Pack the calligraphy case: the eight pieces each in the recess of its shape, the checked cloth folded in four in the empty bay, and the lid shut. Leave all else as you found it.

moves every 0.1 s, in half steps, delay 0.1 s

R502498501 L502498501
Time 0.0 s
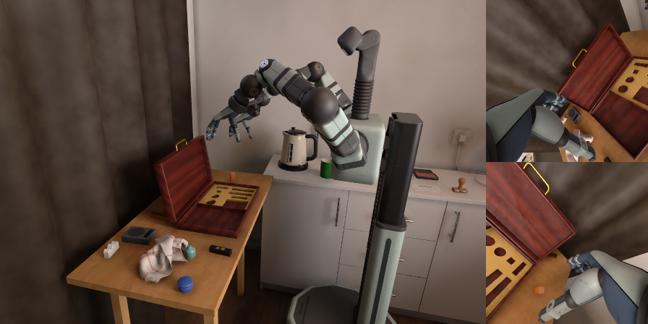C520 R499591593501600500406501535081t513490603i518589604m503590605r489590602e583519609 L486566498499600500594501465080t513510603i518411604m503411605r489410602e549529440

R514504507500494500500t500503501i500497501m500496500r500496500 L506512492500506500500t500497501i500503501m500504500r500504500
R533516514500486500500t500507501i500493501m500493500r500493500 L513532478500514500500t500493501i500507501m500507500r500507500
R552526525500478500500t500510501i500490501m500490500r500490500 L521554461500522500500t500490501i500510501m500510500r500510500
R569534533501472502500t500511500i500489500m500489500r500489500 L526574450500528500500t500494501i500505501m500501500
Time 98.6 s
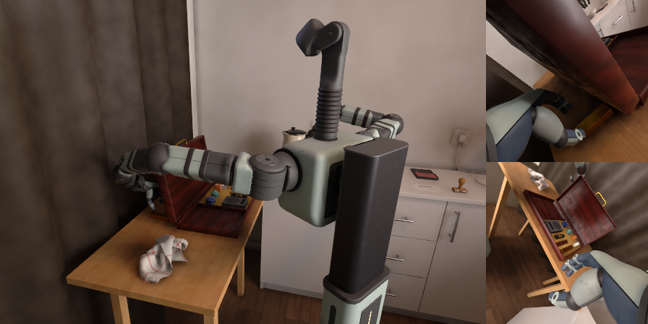C520 R568617577500600499400500495040t513513604i520566605m505566605r492534555e651566549 L418639517520598500458509410038t513486604i520435605m505435605r492466555e444569449

hold
L504514499
L508532498500498500500
L510540497
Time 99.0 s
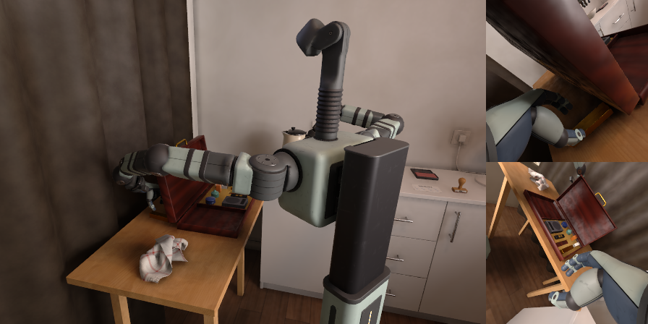C520 R568616577500600499400500495040t513513604i520566605m505566605r492534555e651566549 L418641517519598500458509410038t513486604i520435605m505435605r492466555e444570450

L510538497
L508534498
L508526498
L506514498
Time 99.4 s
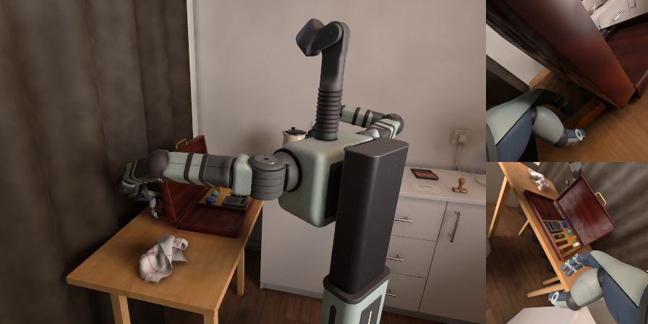C520 R568616577500600499400500495040t513513604i520566605m505566605r492534555e651566549 L420650517520598500458509409038t513486604i520435605m505435605r492466555e444574450

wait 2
Lt500498500i500501500m500501500
Lt500494500i500505500m500504500
hold
Li500505500m500504500
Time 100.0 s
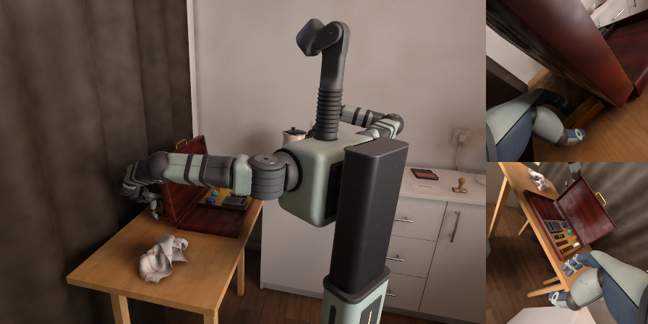C520 R568616577500600499400500495040t513513604i520566605m505566605r492534555e651566549 L420651517520598500458509409035t513484604i520437605m505436605r492466555e444576450

Lt500496500i500505500m500504500
Lt500496500i500505500m500504500
Li500505500m500504500
Lt500496500i500505500m500504500
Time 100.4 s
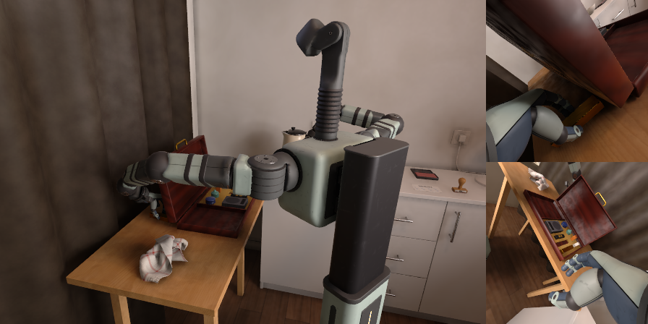C520 R568616577500600499400500495040t513513604i520566605m505566605r492534555e651566549 L420651517520598500458509409024t513479604i520443605m505441605r492466555e444576450

Lt500496500i500499500m500504501
Lt500498500i500499500m500504501
Lt500499500i500503500m501500500
Lt500492498i499507499m500503498r500500499
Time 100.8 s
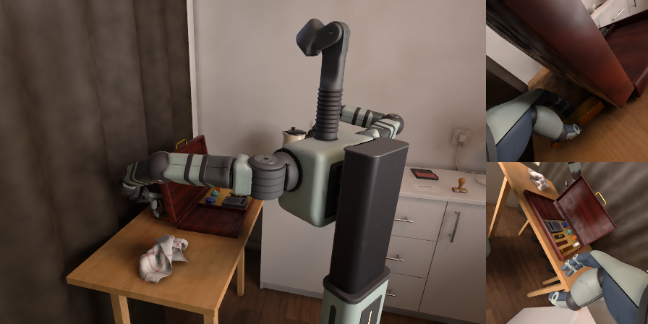C520 R568616577500600499400500495040t513513604i520566605m505566605r492534555e651566549 L420651517520598500458509409020t513477605i520443606m505445606r492466555e444575450

L501500498t501485495i499510497m500507496r500500497
Lt502480493i498511496m499509496
hold
Li499512497m499509497r500500498
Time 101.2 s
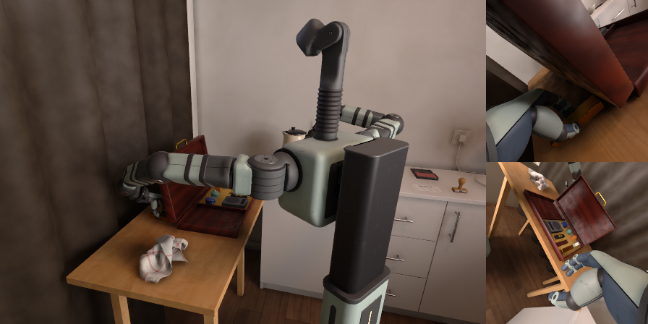C520 R568616577500600499400500495040t513513604i520566605m505566605r492534555e651566549 L420651517520598500458509409017t513475604i520445605m505445605r492466553e444576450

Lr500500498
Lr500500498
Li498512496r500500498
L499498498
L492496500r500499498
L484492502
L479474499
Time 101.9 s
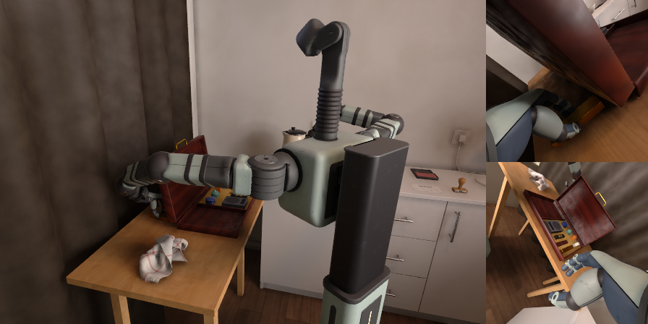C520 R568616577500600499400500495040t513513604i520566605m505566605r492534555e651566549 L419651517520598500458509409017t513475604i520446606m505446605r492466550e444576451

L475458486t502480493r500499498
L473454453
L472460420
L473464402
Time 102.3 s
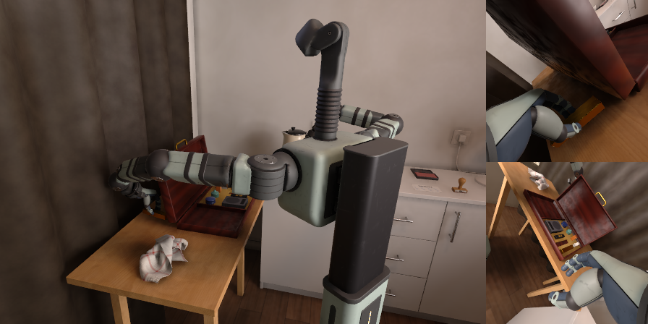C520 R568617577500600499400500495040t513513604i520566605m505566605r492534555e651566549 L414645514520598500458508409017t513475604i520446606m505446605r491464547e444573450

L481468398
L514468407500498500500
L552466424500496500500e505460395
L585470446e512474391
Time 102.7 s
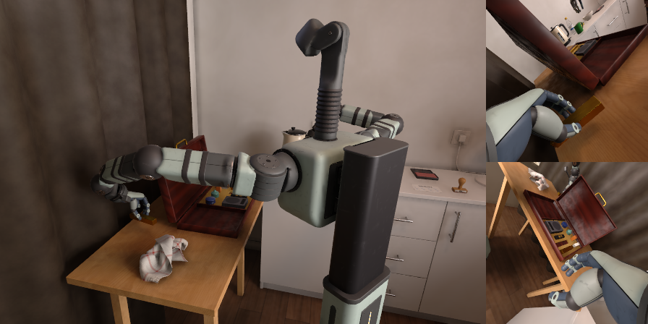C520 R568616577500600499400500495040t513513604i520566605m505566605r492534555e651566549 L411638493519598501459509409017t512475604i520446606m505446605r492464547e442565432

L604474464500498500500
L609476473
L608476477500498500500
L609476481500496500500
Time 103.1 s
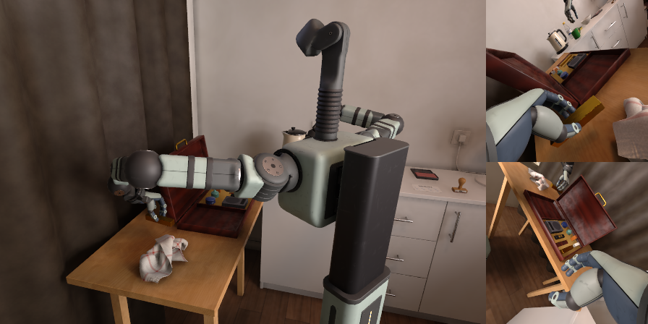C520 R568616577500600499400500495040t513513604i520566605m505566605r492534555e651566549 L431633483519598502461509408017t512475604i520446606m505446605r492464547e446562409

L609478489
L604482515499498498500
L595486545499496498500
L576492573500496500500
